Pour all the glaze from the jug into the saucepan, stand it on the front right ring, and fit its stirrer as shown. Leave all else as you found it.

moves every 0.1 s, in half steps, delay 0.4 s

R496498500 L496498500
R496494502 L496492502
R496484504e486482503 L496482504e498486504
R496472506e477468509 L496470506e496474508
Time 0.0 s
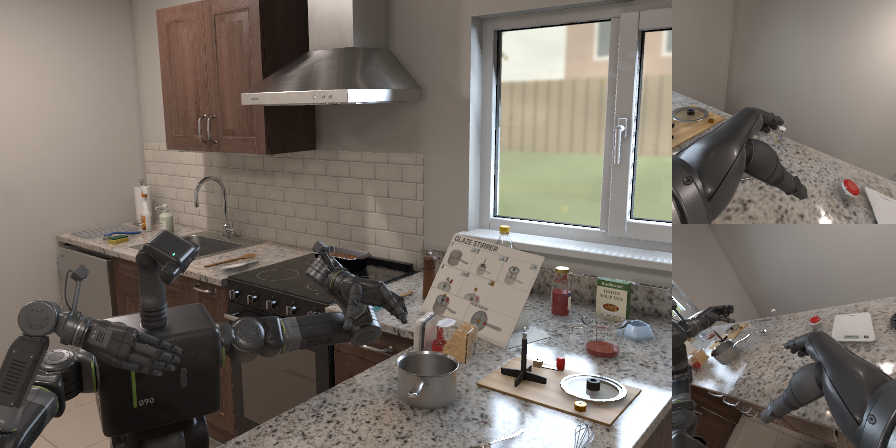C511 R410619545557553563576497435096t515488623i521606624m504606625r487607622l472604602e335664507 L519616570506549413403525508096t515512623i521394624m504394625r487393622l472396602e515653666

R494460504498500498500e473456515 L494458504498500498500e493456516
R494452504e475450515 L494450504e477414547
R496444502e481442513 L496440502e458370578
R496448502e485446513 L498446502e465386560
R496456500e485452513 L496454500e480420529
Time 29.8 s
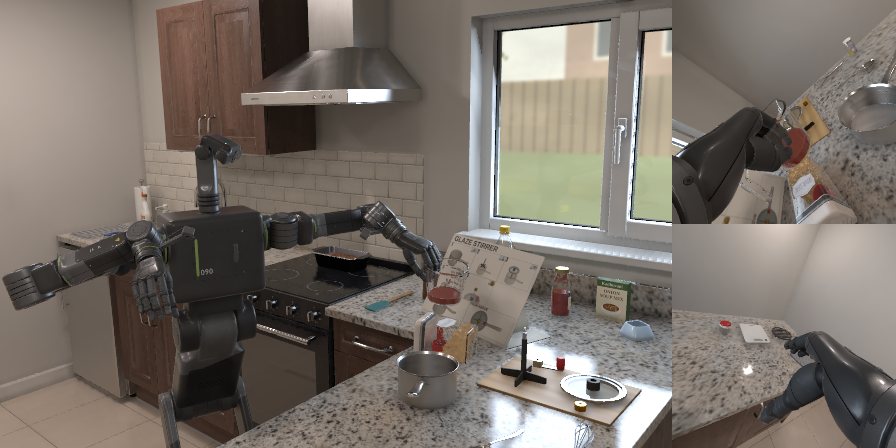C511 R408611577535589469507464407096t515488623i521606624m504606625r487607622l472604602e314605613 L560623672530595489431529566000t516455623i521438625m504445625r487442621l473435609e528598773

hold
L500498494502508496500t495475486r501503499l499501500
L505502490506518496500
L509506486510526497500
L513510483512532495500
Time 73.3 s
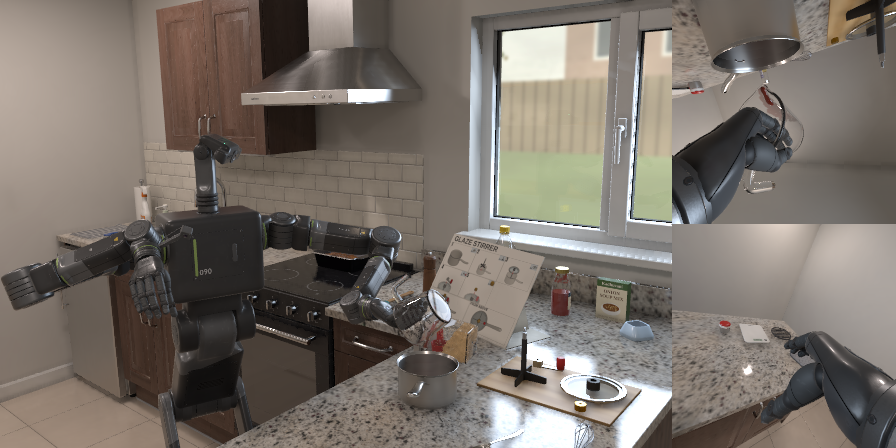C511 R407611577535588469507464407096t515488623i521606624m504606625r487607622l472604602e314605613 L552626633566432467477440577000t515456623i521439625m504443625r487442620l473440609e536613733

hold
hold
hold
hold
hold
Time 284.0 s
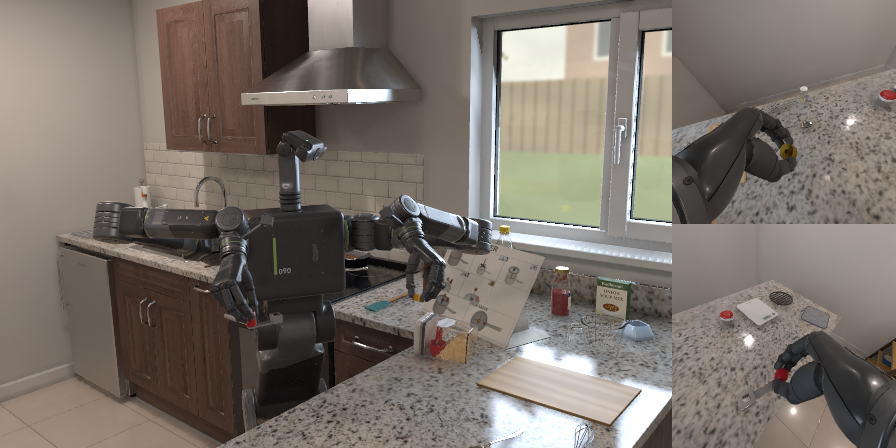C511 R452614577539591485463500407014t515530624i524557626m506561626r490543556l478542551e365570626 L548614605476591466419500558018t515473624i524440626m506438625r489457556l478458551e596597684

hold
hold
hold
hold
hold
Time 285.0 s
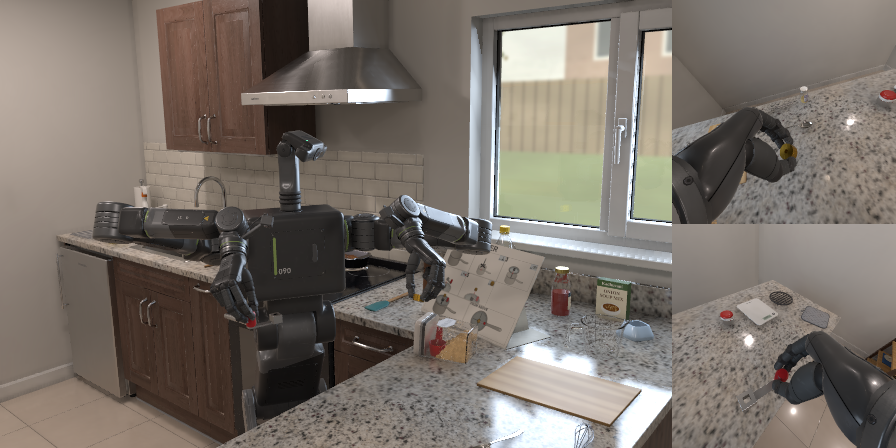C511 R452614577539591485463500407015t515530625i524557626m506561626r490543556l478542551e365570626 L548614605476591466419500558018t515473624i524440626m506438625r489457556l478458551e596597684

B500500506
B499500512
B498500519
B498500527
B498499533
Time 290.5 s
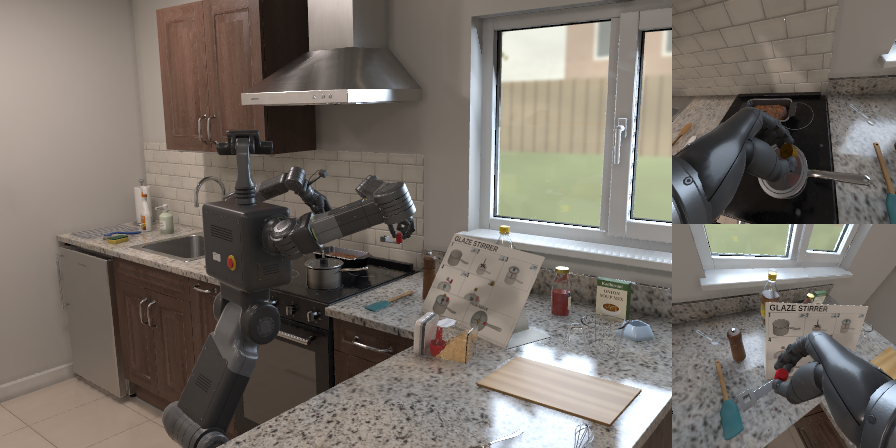C511 R550614778499591542600500502014t515530625i524557626m506561626r490543556l478542551e539570675 L486614856541591491478500403018t515473624i524440626m506438625r489457556l478458551e399597868

B498534529
B498524520
B499513511
Lt503488497
hold
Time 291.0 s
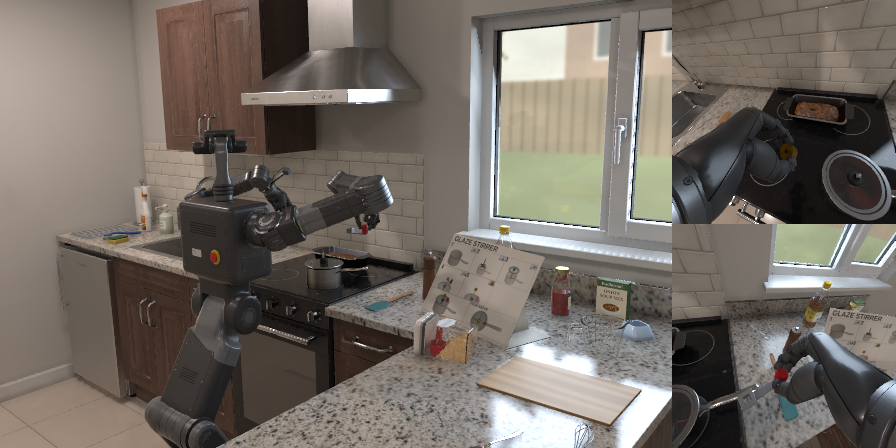C511 R523613816493591541599500517014t515530625i524557626m506561626r490543556l478542551e528570713 L449614883542591497493500400018t515473624i524440626m506438625r489457556l478458551e360597882

hold
hold
hold
hold
Rt502513496
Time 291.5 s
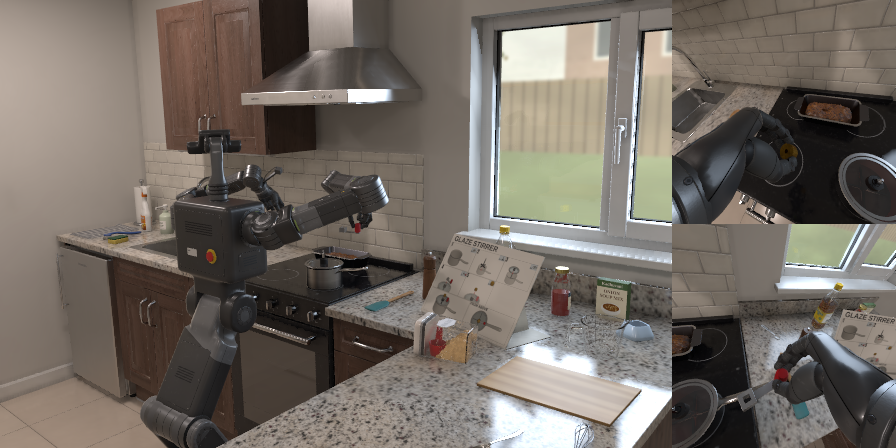C511 R519614821492591541598500520014t515530625i524557626m506561626r490543556l478542551e525571722 L443614886542591498495500400018t516473624i524440626m506439625r489457556l478458551e350597884

hold
hold
Lt500488497
hold
hold
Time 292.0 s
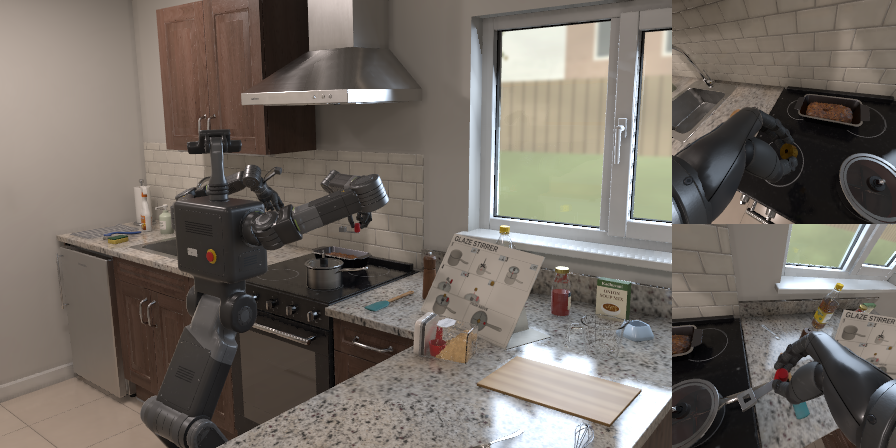C511 R518614822492591541598500520014t515530624i524557626m506561626r490543556l478542551e525570722 L442614887542591498496500400018t517473624i524440626m506439625r489457556l478458551e349597884

hold
hold
hold
hold
hold
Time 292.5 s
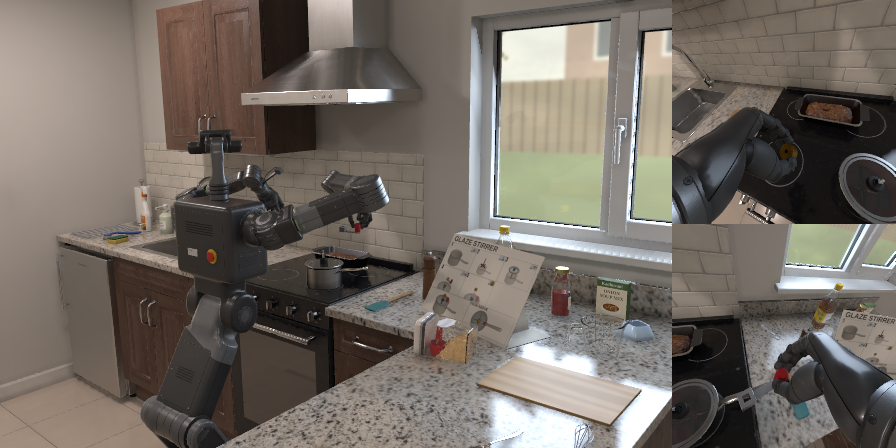C511 R518614821492591541598500520014t515530624i524557626m506561626r490543556l478542551e525570722 L442614887542591498496500400018t515473624i524440626m506439625r489457556l478458551e349597884

hold
hold
hold
hold
hold
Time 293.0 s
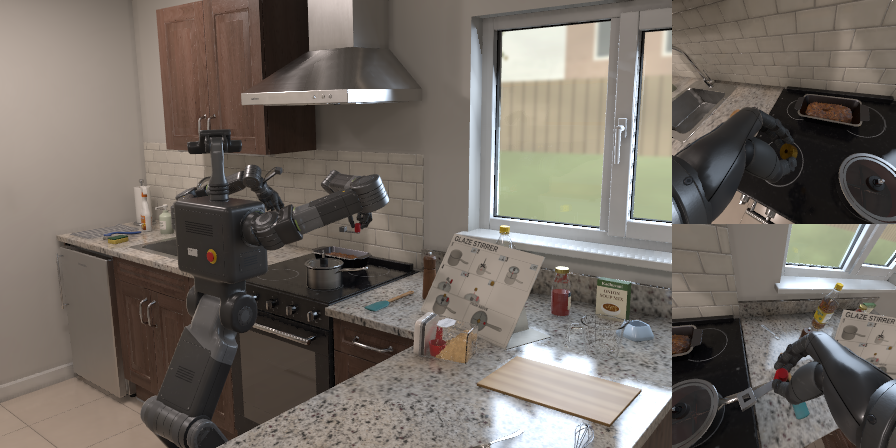C511 R518614821492591541598500520014t515530624i524557626m506561626r490543556l478542551e525570722 L442614887542591498496500400018t515473624i524440626m506439625r489457556l478458551e349597884

hold
hold
hold
hold
hold
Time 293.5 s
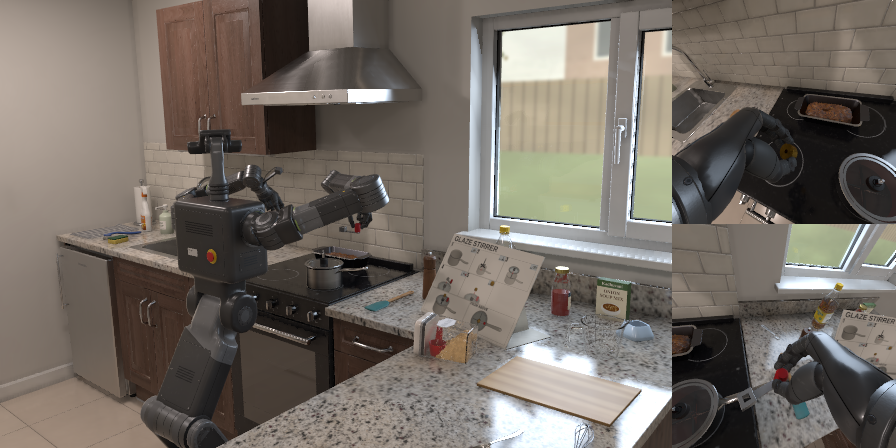C511 R518614821492591541598500520014t515530624i524557626m506561626r490543556l478542551e525570722 L442614887542591498496500400018t515473624i524440626m506439625r489457556l478458551e349597884

hold
hold
hold
hold
Rt500512496
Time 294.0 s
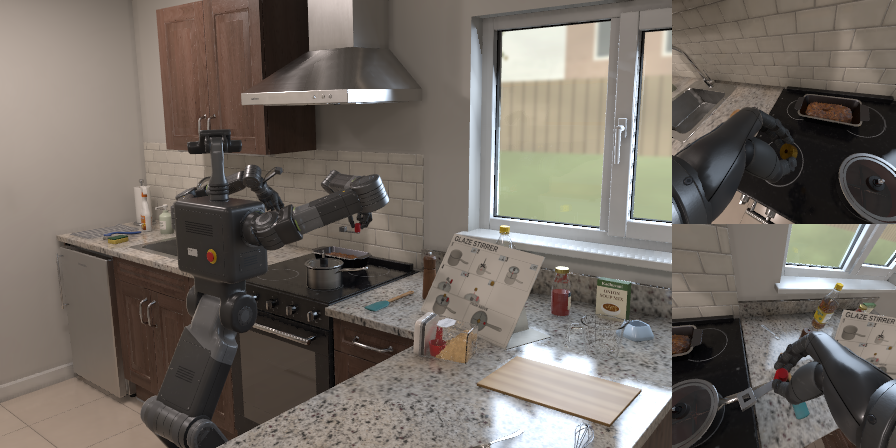C511 R518614821492591541598500520014t515530624i524557626m506561626r490543556l478542551e525570722 L442614887542591498496500400018t515473624i524440626m506439625r489457556l478458551e349597884

hold
hold
hold
hold
hold
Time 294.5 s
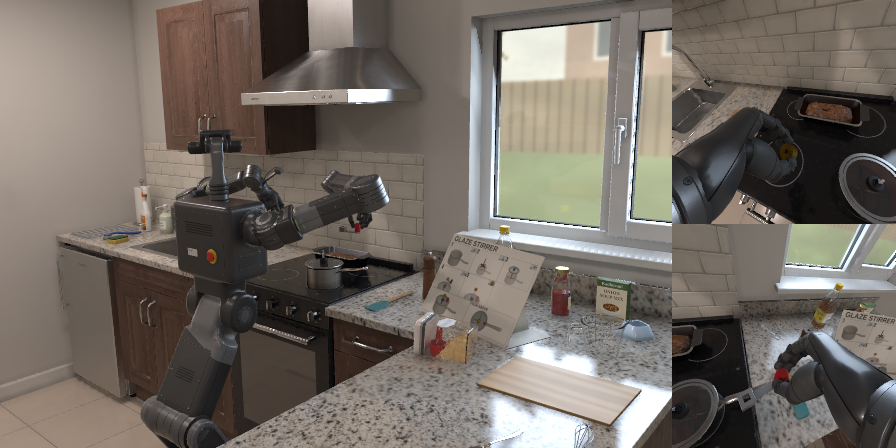C511 R518614821492591541598500520014t515530624i524557626m506561626r490543556l478542551e525570722 L442614887542591498496500400018t515473624i524440626m506439625r489457556l478458551e349597884

hold
hold
hold
hold
hold
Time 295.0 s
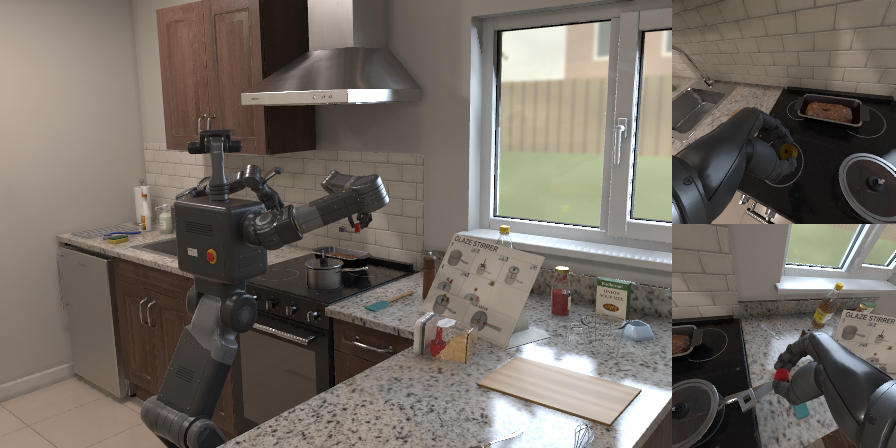C511 R518614821492591541598500520014t515530624i524557626m506561626r490543556l478542551e525570722 L442614887542591498496500400018t515473624i524440626m506439625r489457556l478458551e349597884

hold
hold
hold
hold
R496500502 L500500498
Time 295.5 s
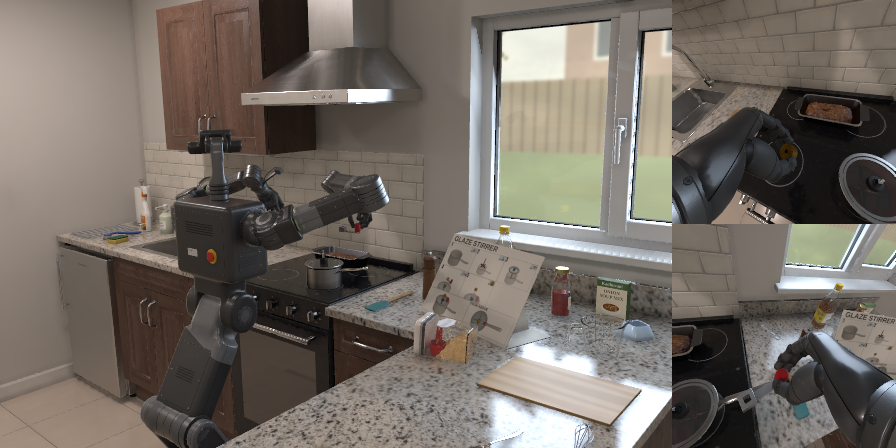C511 R518614821492591541598500520014t515530624i524557626m506561626r490543556l478542551e525570722 L442614887542591498496500400018t515473624i524440626m506439625r489457556l478458551e349597884

R483508521500504500500 L506516494500508500500
R468520544500508498500 L515534491500516500500
R454532568500510498500 L521552489500524500500
R445538583498512498500e481482625 L527564487500528500500
R439542589498514498500e471486637 L531574484500532500500
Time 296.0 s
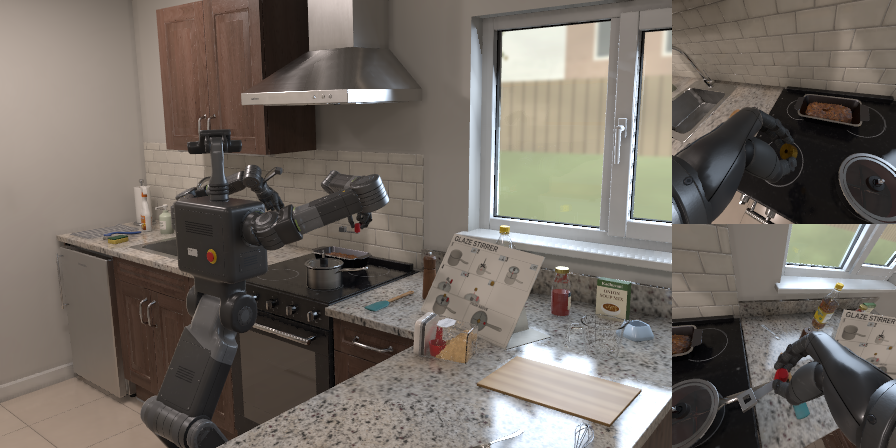C511 R518614822492591541598500520014t515530624i524557626m506561626r490543556l478542551e525570722 L442614887542591498495500400018t515473624i524440626m506439625r489457556l478458551e350597884

R439542589500514498500e463496634 L533572482500534498500
R443544583500514498500e457508626 L531566482500532498500
R448546571500512498500 L527558481500528498500
R465550546500508498500 L523546485500522500500
R483546521 L517532489500514500500
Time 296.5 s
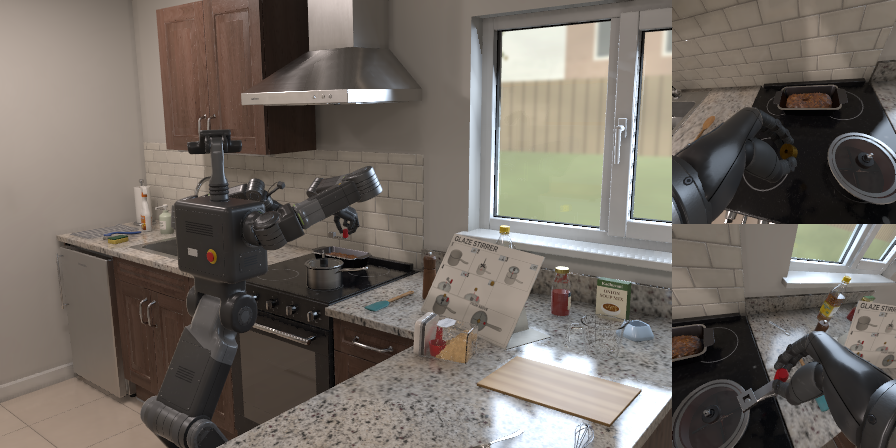C511 R506624841497591540600499509014t515530624i524557626m506561626r490543556l478542551e521567749 L449630883540591488472500404018t515473624i524440626m506439625r489457556l478458551e348605883

R498528502 L511514491502508500500
R500510496502500500500t502512497m500492496 L504504492
hold
hold
hold
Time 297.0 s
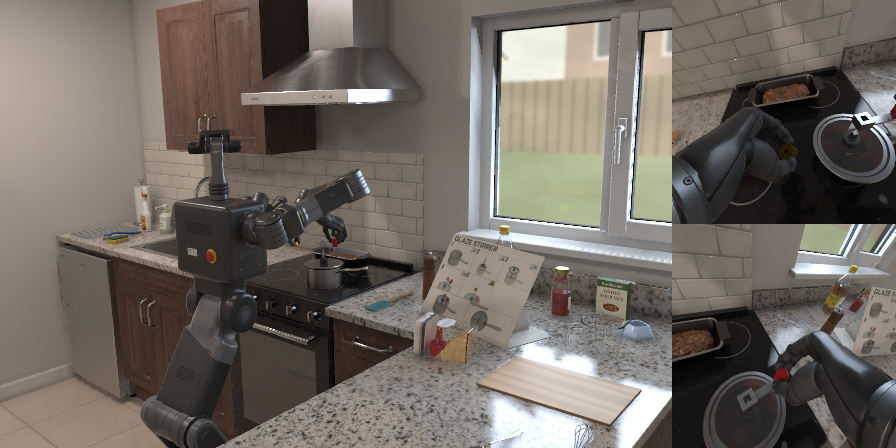C511 R496636855502592540600497502014t515530624i524557626m506561626r490543556l478542551e513571772 L455643880537591480453500412018t515473624i524440626m506439625r489457556l478458551e348611883

hold
hold
hold
hold
hold
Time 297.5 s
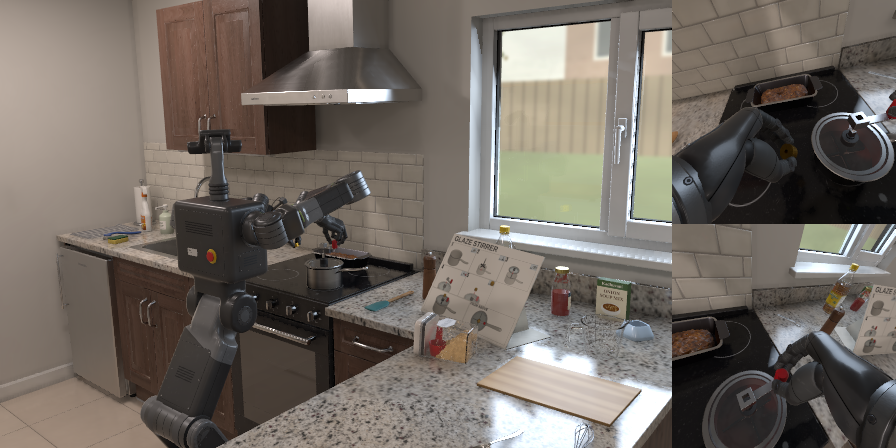C511 R496637855502591541600497502014t516529624i524557626m506560625r490543556l478542551e513572773 L455643880537591481453500412018t515473624i524440626m506439625r489457556l478458551e348612883

hold
hold
hold
hold
hold
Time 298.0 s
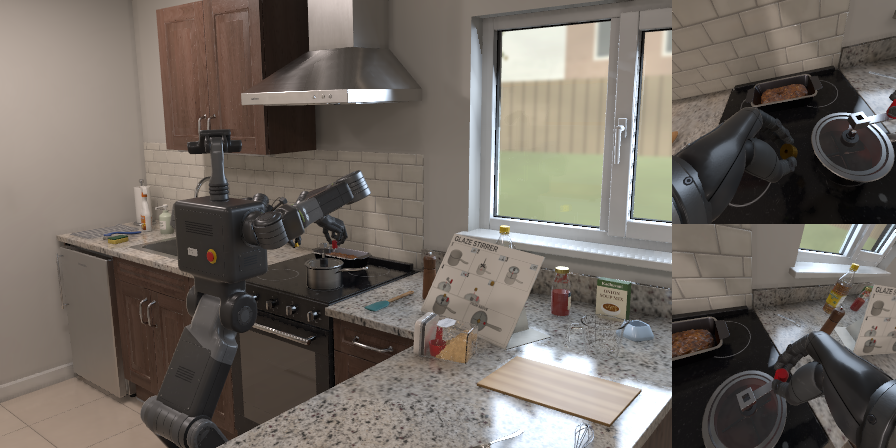C511 R497637855502591541600497502014t516529624i524557626m506560625r490543556l478542551e513572773 L455643880537591481453500412018t515473624i524440626m506439625r489457556l478458551e348612883

hold
hold
hold
Rt500513497
hold
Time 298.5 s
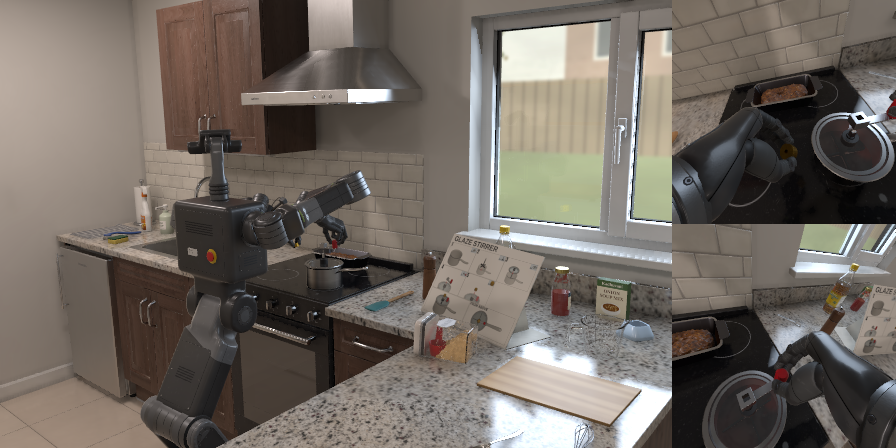C511 R497637855502591541600497502014t516529624i524557626m506560625r490543556l478542551e513572773 L455643880537591481453500412018t515473624i524440626m506439625r489457556l478458551e348612883

hold
hold
hold
hold
hold
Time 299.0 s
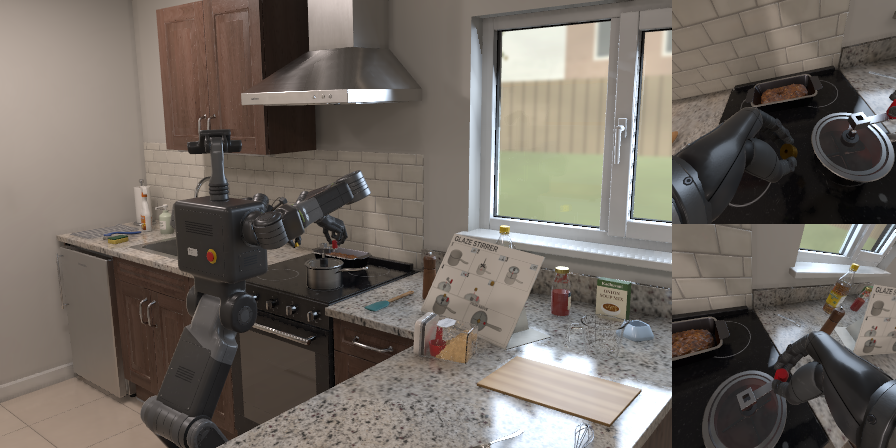C511 R497637855502591541600497502014t515530624i524557626m506560625r490543556l478542551e513572773 L455643880537591481453500412018t515473624i524440626m506439625r489457556l478458551e348612883

hold
hold
hold
hold
R502504496500498500500
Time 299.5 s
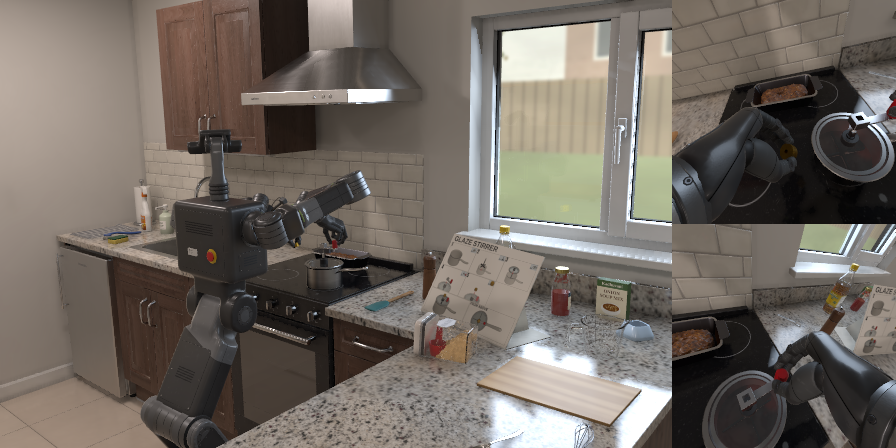C511 R497637855502591541600497502014t515530624i524557626m506560625r490543556l478542551e513572773 L455643880537591481453500412018t515473624i524440626m506439625r489457556l478458551e348612883

R502512496500496500500
R502516496
R500514496
R500514496500500500500
R500514498e498504506
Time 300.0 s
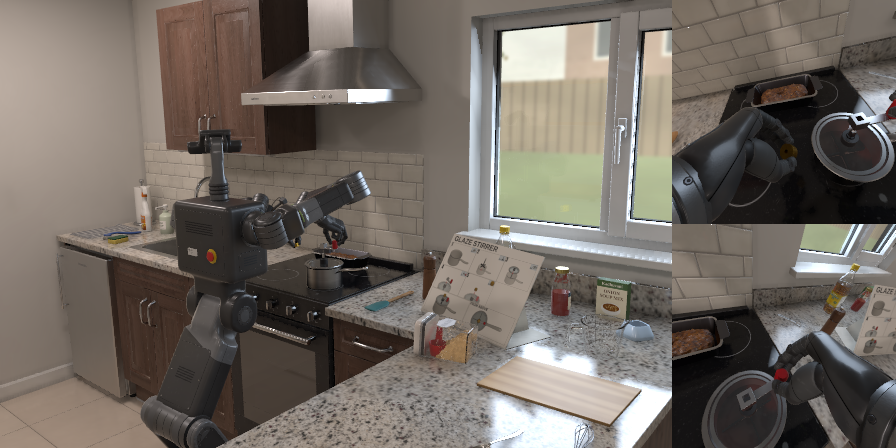C511 R497637855502591540600497503014t515530624i524557626m506560625r490543556l478542551e513573773 L455643880537591481453500412018t515473624i524440626m506439625r489457556l478458551e348612883

R500510498e498500504
R500506496
R500506496
R500506498500498500500
R504502500500492500500
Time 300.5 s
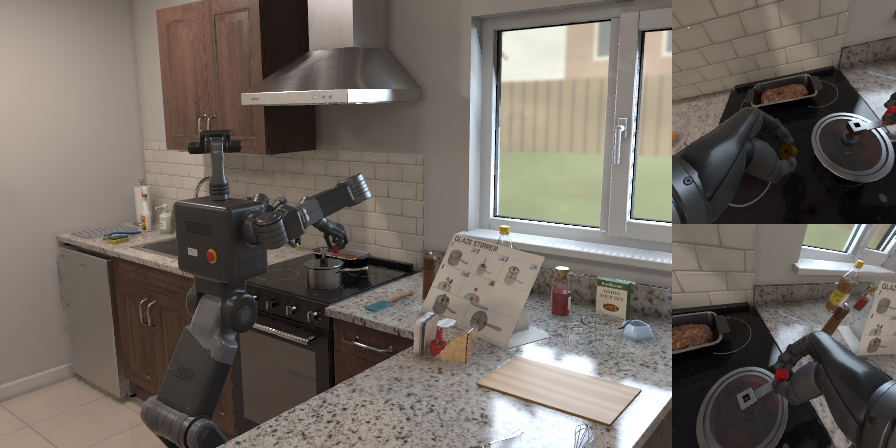C511 R497642855501592540600497504014t515530624i524557626m506560625r490543556l478542551e514575773 L455643880537591481453500412018t515473624i524440626m506439625r489457556l478458551e348612883

R506500502500486500500
R506498502500484500500
R504498502500486500500
R500498498500498500500
R496498492500510500500
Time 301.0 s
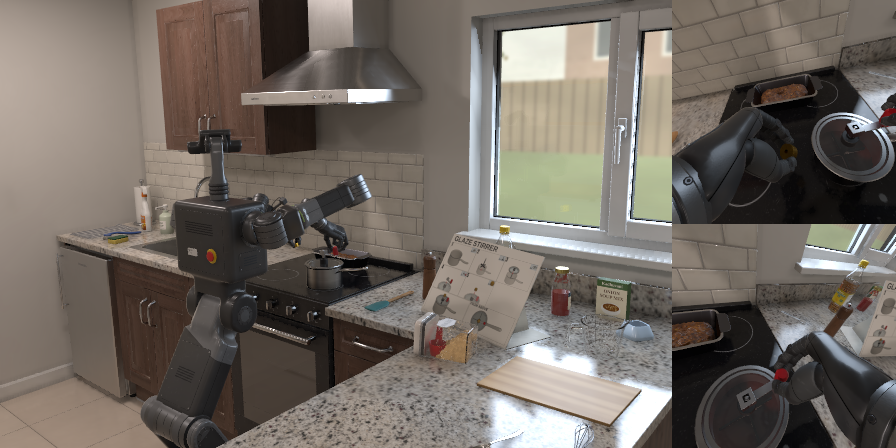C511 R497643856500592540600497507014t515530625i524557626m506560625r490543556l478542551e514576773 L455643880537591481453500412018t515473624i524440626m506439625r489457556l478458551e348612883

R493498490502518500500
R493498488502520500500t500513496m500493497
R493498490500520500500
R493498490500520500500e485494519
R493500490500516500500
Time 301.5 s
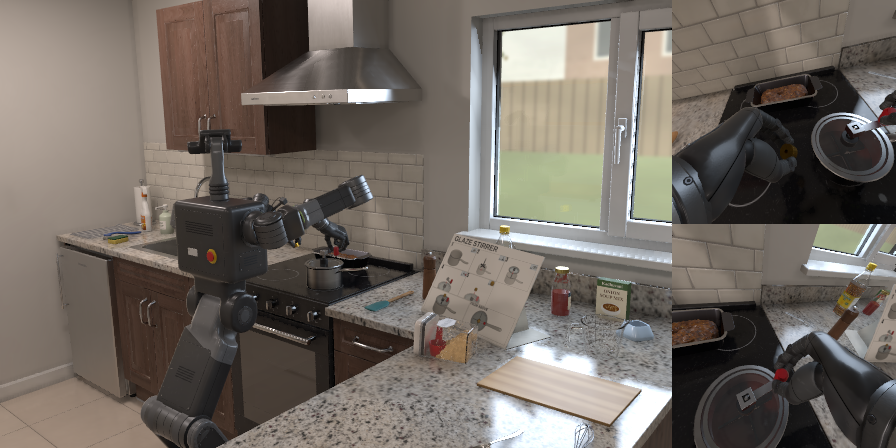C511 R497644856499592540599497510014t515530625i524557626m506560625r490543556l478542551e515576772 L455643880537591481453500412018t515473624i524440626m506439625r489457556l478458551e348612883

R496498492500510500500
R500498498500498500500
R506498502500488500500
R508502502500484500500
R508502502500486500500
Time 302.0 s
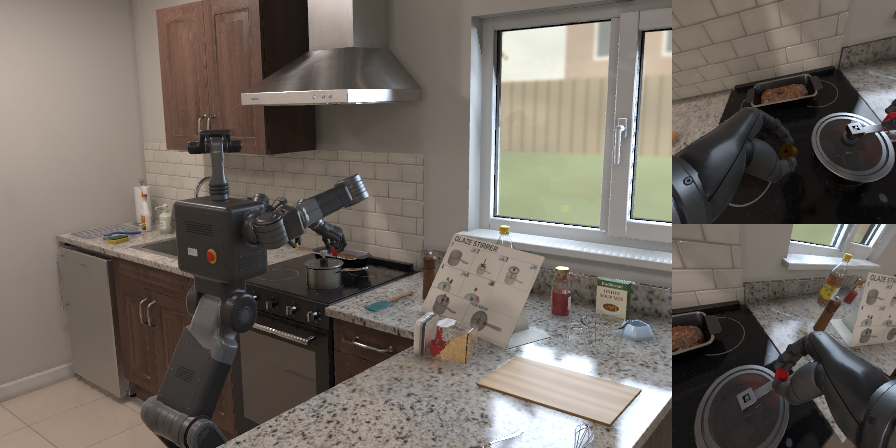C511 R496644854506591540600497494014t515530624i524557626m507561625r490543556l478542551e512576777 L455643880537591481453500412018t515473624i524440626m506439625r489457556l478458551e348612883

R504504500500490500500
R500504498
R500506498
R500506498
R500506496
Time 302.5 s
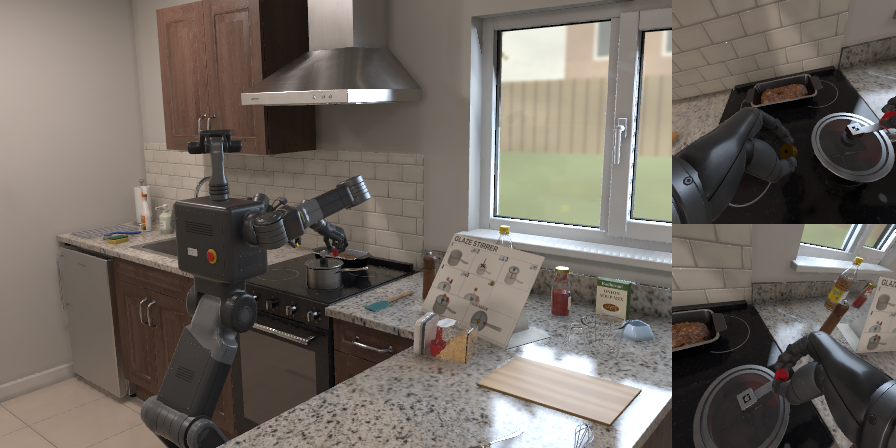C511 R497645855502592540600497503014t515530624i524557626m507561625r490543556l478542551e514576775 L455643880537591481453500412018t515473624i524440626m506439625r489457556l478458551e349612883

hold
R500500496
hold
hold
hold
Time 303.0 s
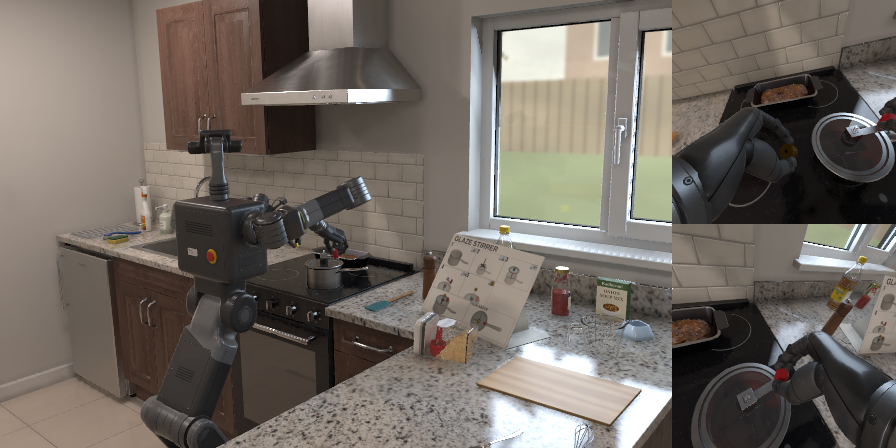C511 R497647855502592540600497504014t515530624i524557626m507561625r490543556l478542551e514578775 L455643880537591481453500412018t515473624i524440626m506439625r489457556l478458551e348612883

hold
hold
R500500496
hold
hold
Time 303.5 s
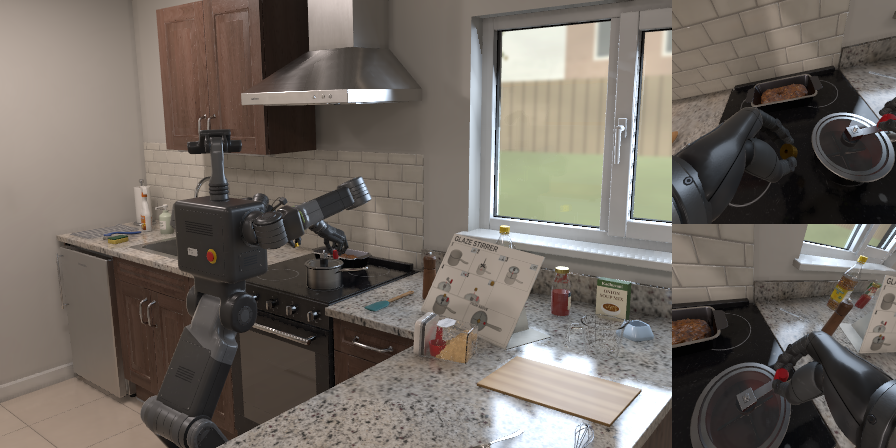C511 R497647855501592540600497504014t515530624i524557626m507561625r490543556l478542551e514578775 L455643880537591481453500412018t515473624i524440626m506439625r489457556l478458551e348612883

hold
hold
hold
hold
hold
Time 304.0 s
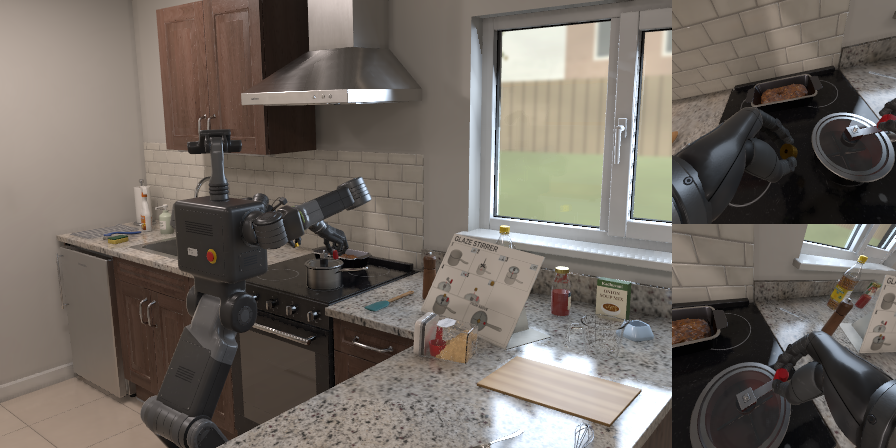C511 R497647855501592540600497504014t515530624i524557626m507561626r490543556l478542551e514578775 L455643880537591481453500412018t515473624i524440626m506439625r489457556l478458551e348612883

hold
hold
hold
hold
hold
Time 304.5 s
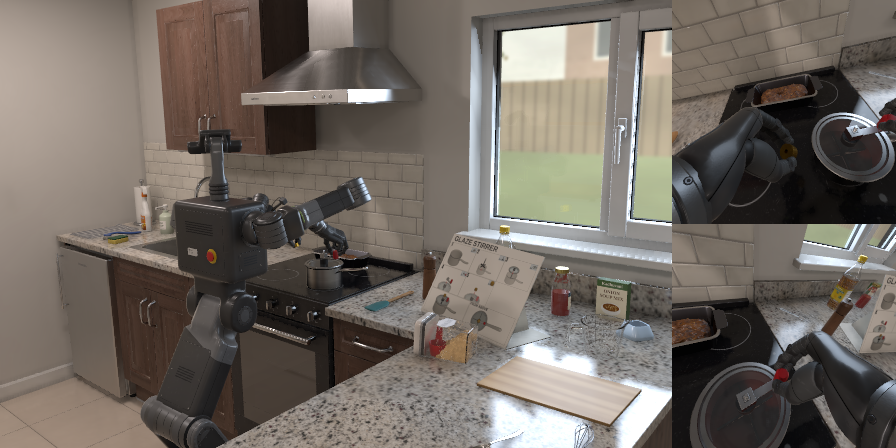C511 R497647855501592540600497504014t515530624i524557626m507561626r490543556l478542551e514578775 L455643880537591481453500412018t515473624i524440626m506439625r489457556l478458551e348612883

hold
Lt502487497
Rt501512497
hold
hold
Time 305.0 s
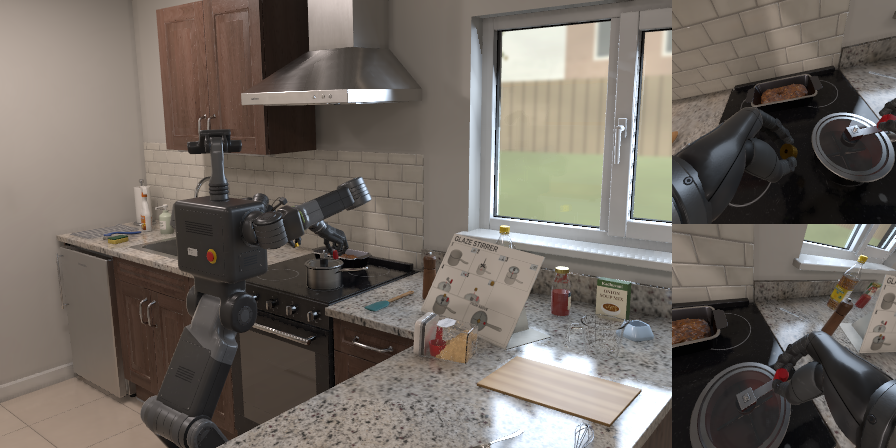C511 R497647855501592540600497504014t515530624i524557626m507561626r490543556l478542551e514578775 L455643880537591481453500412018t515473624i524440626m506439625r489457556l478458551e348612883

R500498496
hold
hold
hold
hold
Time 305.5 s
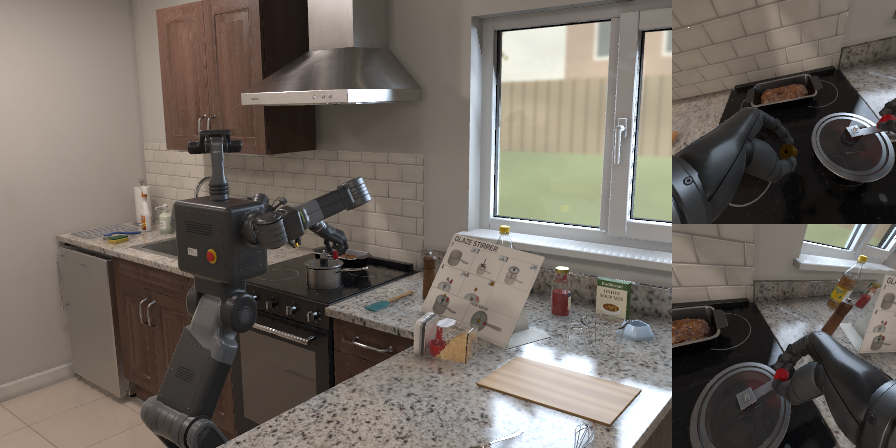C511 R497647855501592540600497504014t515530624i524557626m507561626r490543556l478542551e514578775 L455643880537591481453500412018t515473624i524440626m506439625r489457556l478458551e348612883

hold
hold
hold
hold
hold
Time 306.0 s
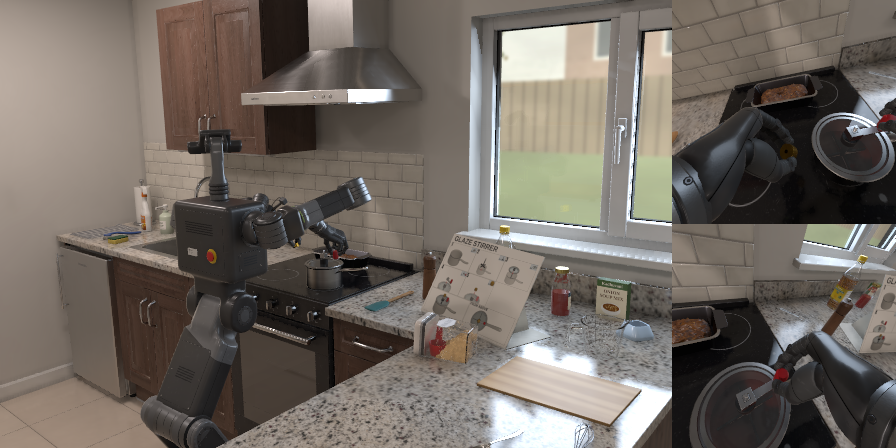C511 R497647855501592540600497504014t515530624i524557626m507561625r490543556l478542551e514578775 L455643880537591481453500412018t515473624i524440626m506439625r489457556l478458551e348612883

hold
hold
hold
hold
hold
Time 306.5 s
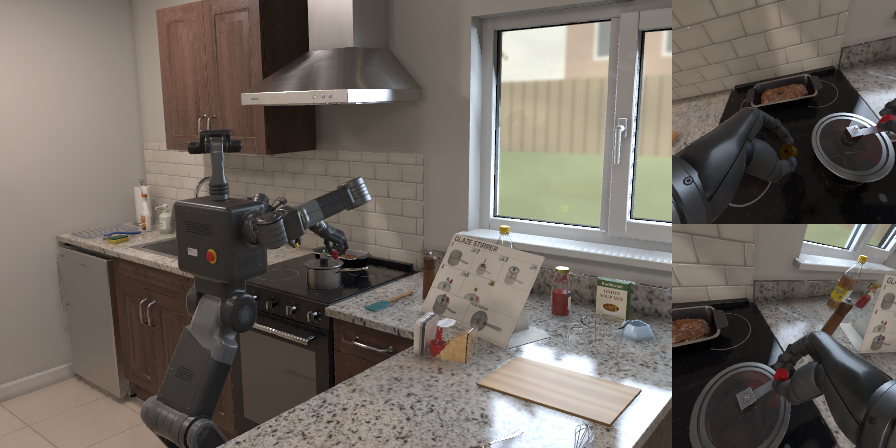C511 R497647855501592540600497504014t515530624i524557626m507561625r490543556l478542551e514578775 L455643880537591481453500412018t515473624i524440626m506439625r489457556l478458551e348612883

hold
hold
hold
hold
hold
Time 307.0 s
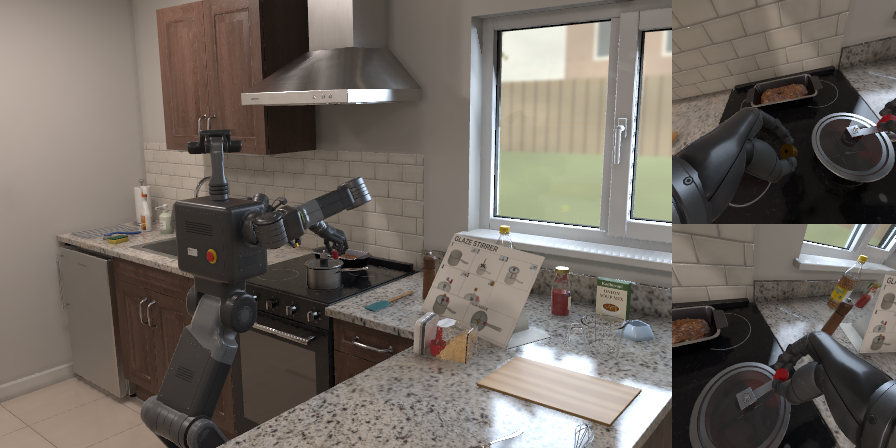C511 R497647855501592540600497504014t515530624i524557626m507561625r490543556l478542551e514578775 L455643880537591481453500412018t515473624i524440626m506439625r489457556l478458551e348612883

hold
hold
hold
hold
hold
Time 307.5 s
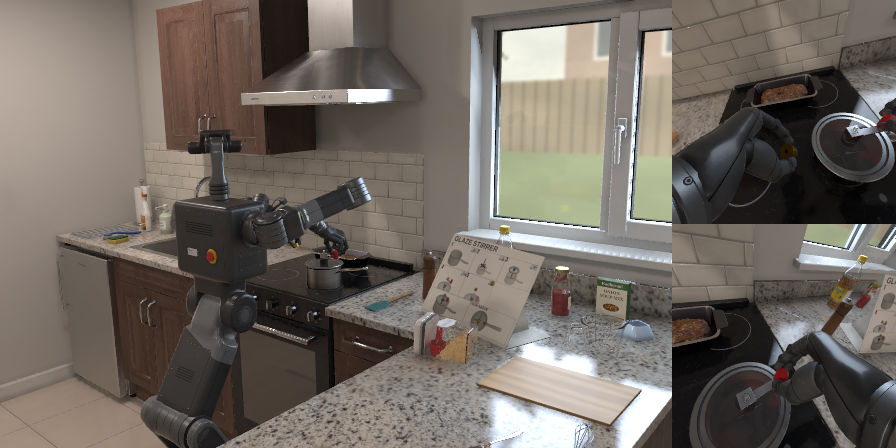C511 R497647855501592540600497504014t515530624i524557626m507561625r490543556l478542551e514578775 L455643880537591481453500412018t515473624i524440626m506439625r489457556l478458551e348612883

hold
hold
hold
Rt501508498i499497499m499495498
Rt500502500i500499500m500499500
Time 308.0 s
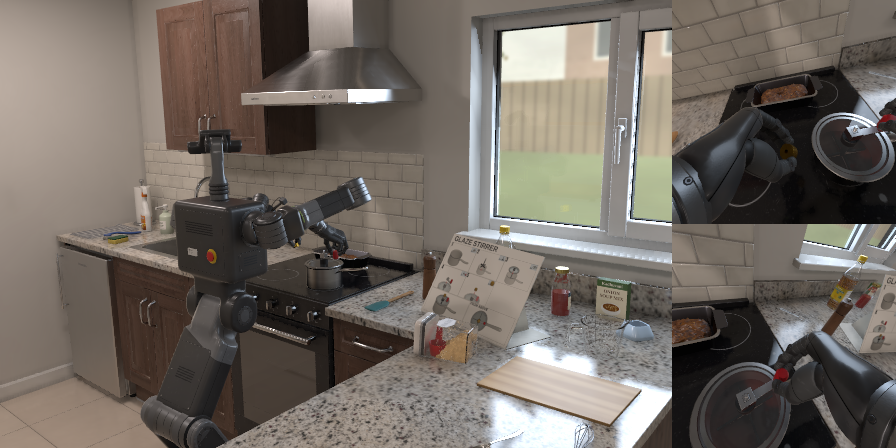C511 R497647855501592540600497504014t515530624i524557626m507561625r490543556l478542551e514578775 L455643880537591481453500412018t515473624i524440626m506439625r489457556l478458551e348612883

Rt500499500i500501500m500501500
Rt500499500i500501500m501501500
Rt500498500i500502500m500502500
Rt500498500i500503500m500502500
Rt500494500i500509500m500507500r500499502l500499501
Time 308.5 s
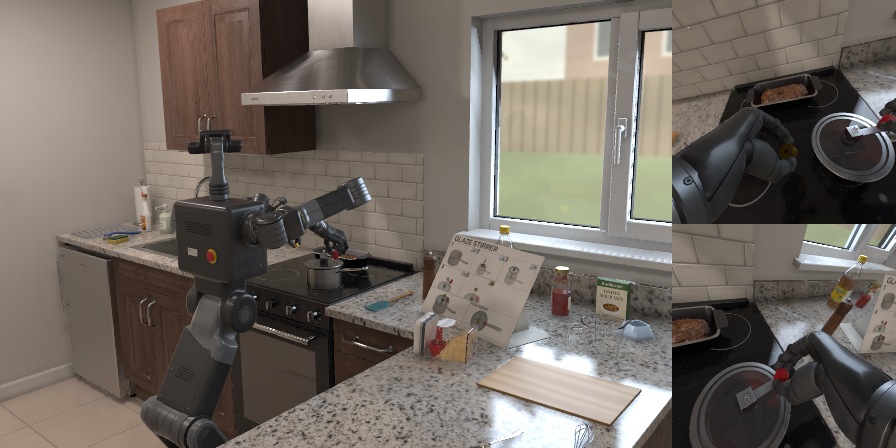C511 R497647855501592540600497504016t515529625i524558626m506562626r490543556l478542551e514578775 L455643880537591481453500412018t515473624i524440626m506439625r489457556l478458551e348612883

Rt500493500i500512500m500508500r500497503l500500503
Rt500496500r500498506l500499504
Rt500499500r500499504
Rr500500503l501498505
Rr500500502l501498503
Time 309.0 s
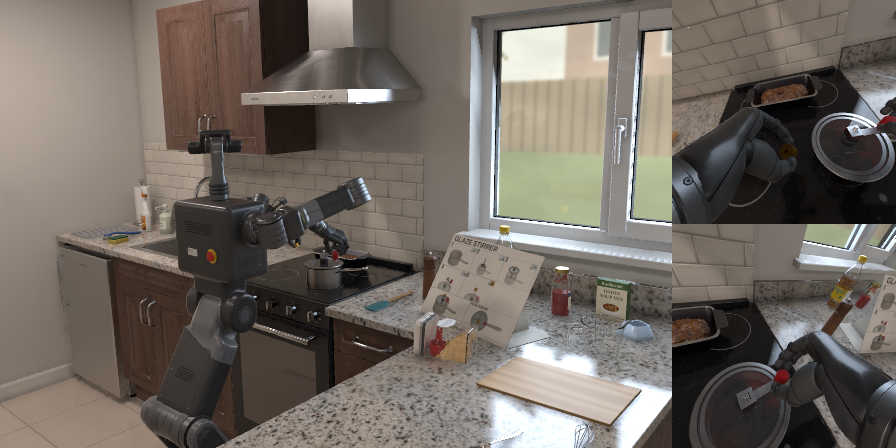C511 R497647855501592540600497504027t515524625i524565626m507567626r490542557l478541552e514578775 L455643880537591481453500412018t515473624i524440626m506439625r489457556l478458551e348612883

Rr500500502l501499503
Rr500500502
R500498496502498502500r500500502 L502496496
R502498496506494502500r500500502l500500501 L510494493500496504500
R502500496510488505500 L519492487502494506500
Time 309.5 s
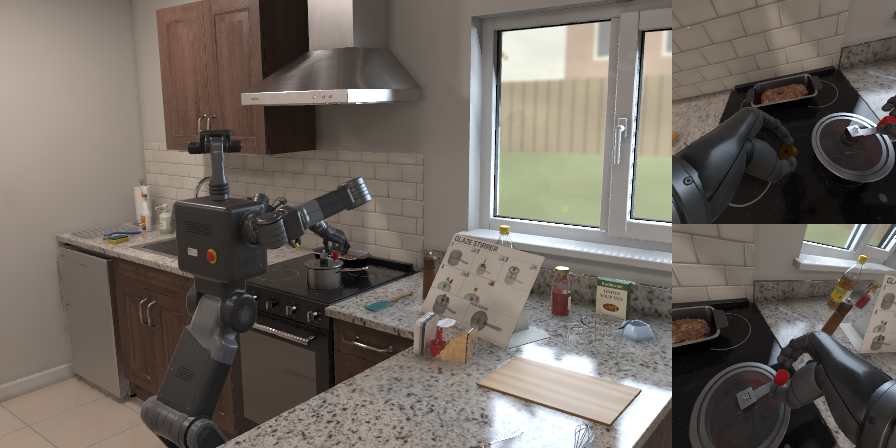C511 R497647855501592540600497504035t515522625i524572626m507572626r490540563l479539558e514578775 L455643880537591481453500412018t515473624i524440626m506439625r489457556l478458551e348612883

R504500494514482509500 L525492483503492510500
R504502494515476511500 L529492482505490512500
R504502494519472511500e533514444 L533490478505488512500e572486506
R502502494521470511500 L535488478505488514500e574480504
R502500496521470513500 L537488478505488514500
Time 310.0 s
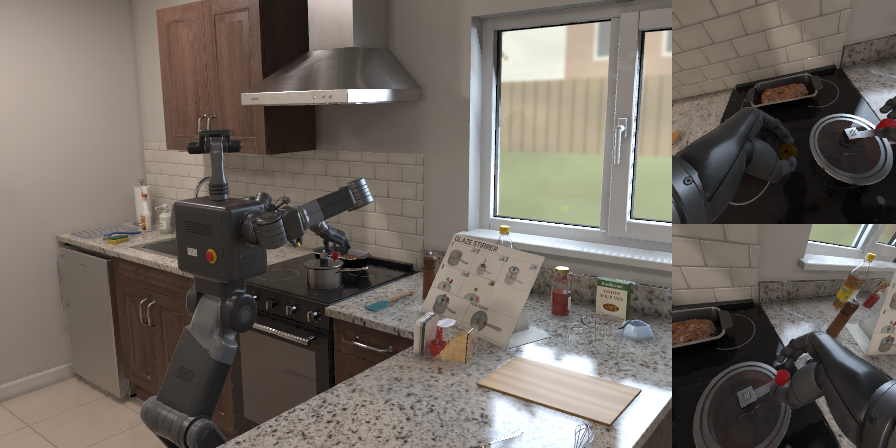C511 R497647855497590544600499510035t515522625i524572626m507572626r490540566l479539560e516579772 L457642879535592482455500411018t515473624i524440626m506439625r489457556l478458551e352611883

R502502496521470513500 L539488476505488514500
R502502496521470513500 L539488476505488514500
R502502496521468511500 L537490478505488516500
R502502498521470511500 L537490478505486516500
R502502498521470513500e513530453 L537490478505486514500
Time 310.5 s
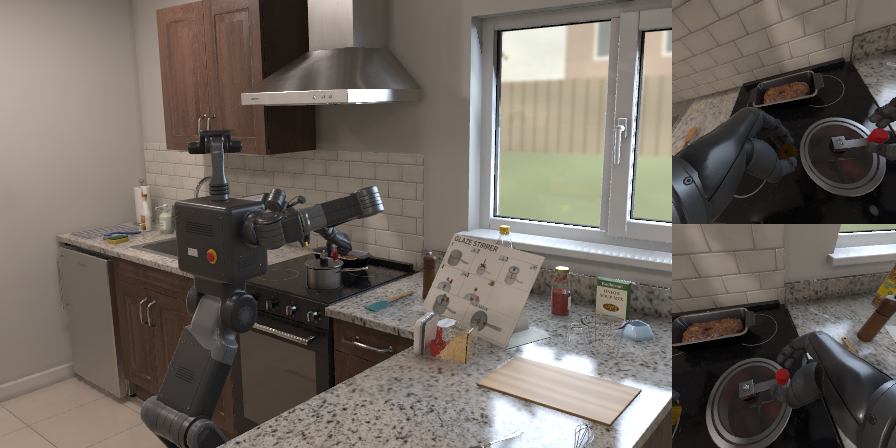C511 R497648855475580555594505534035t515522625i524572626m507572626r490540566l479539560e524583758 L466641874525596489465498406018t515473624i524440626m506439625r489457556l478458551e370608884

R502502498521470513500 L537490478505488514500
R500502498521470513500 L535492478505488514500e574474470
R500502500521472511500 L533492478505488514500e566464469
R500502500519474511500 L531494482505490512500e560460469
R500504500516478509500 L527500485503492510500e547468474
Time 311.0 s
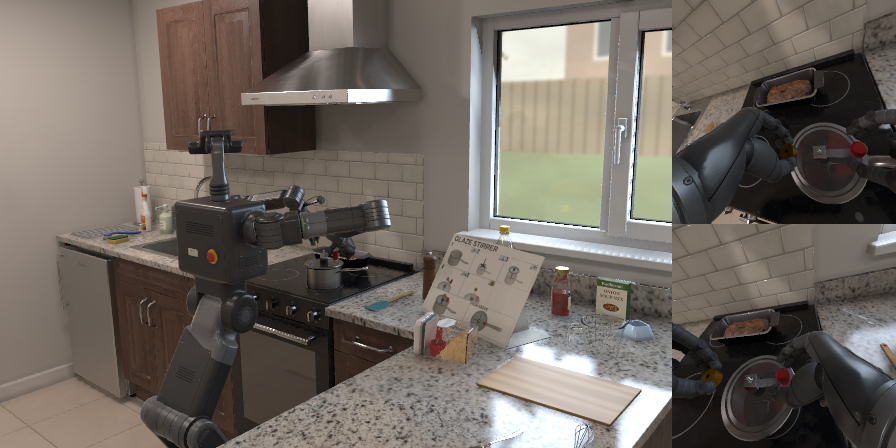C511 R497649855452566558580506559035t515522625i524572626m507572626r490540566l479539560e529592744 L476639869513599495476498403018t515473624i524440626m506439625r489457556l478458551e390604880

R498500500514482507500 L521502489504492508500e539478476
R498500500510486507500 L508508494e519486487
R498498500508490504500 L500512498e508492494
Le500498500
L496502500
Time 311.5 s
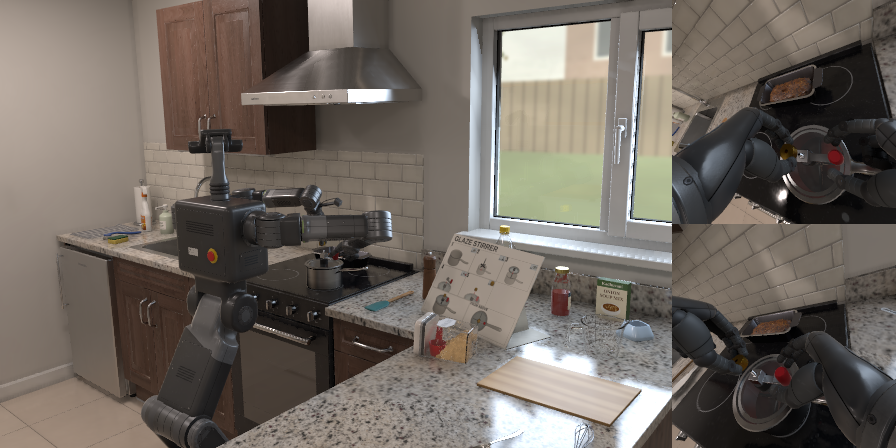C511 R497649855433551554564502577035t515522625i524572626m507572626r490540566l479539560e530599738 L484638865501600500485500401018t515473624i524440626m506439625r489457556l478458551e406596873

hold
hold
hold
hold
R496498502
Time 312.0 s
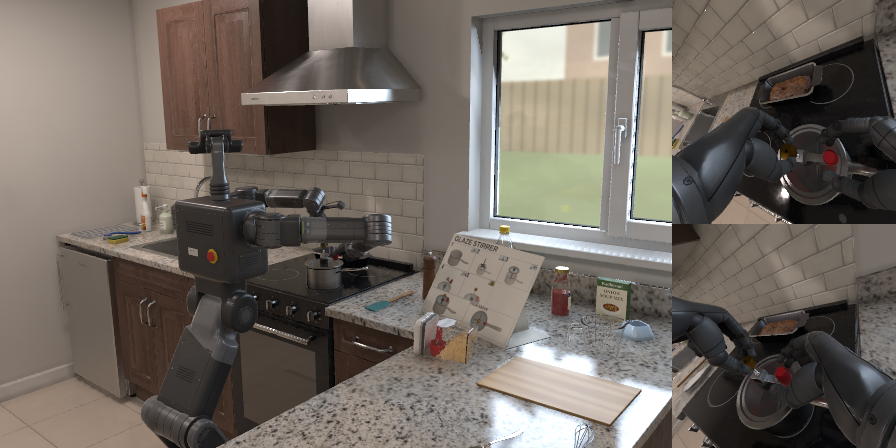C511 R497649855429547553559500580035t515522625i524572626m507572626r490540566l479539560e530602737 L485640864500600500486500401018t515473624i524440626m506439625r489457556l478458551e409594871

R494498504 L496498502
hold
hold
hold
L496496500
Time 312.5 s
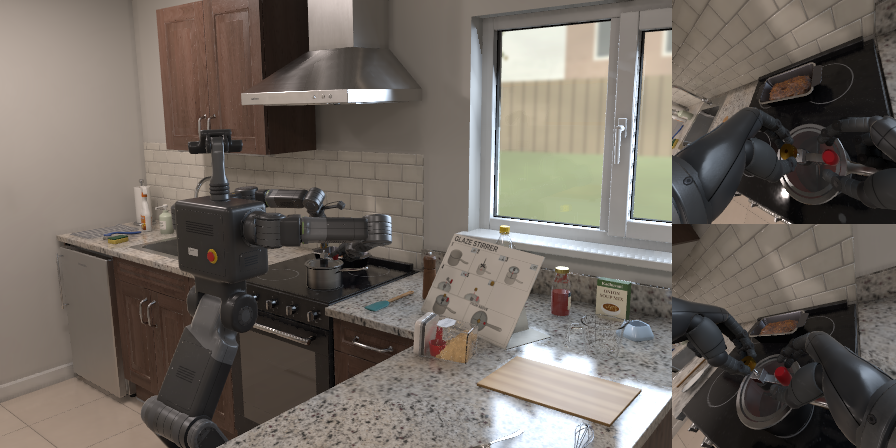C511 R497649855429547553560500580035t515522625i524572626m507572626r490540566l479539560e530602737 L485641864500600500486500401018t515473624i524440626m506439625r489457556l478458551e409595871

hold
hold
L496498500
hold
hold
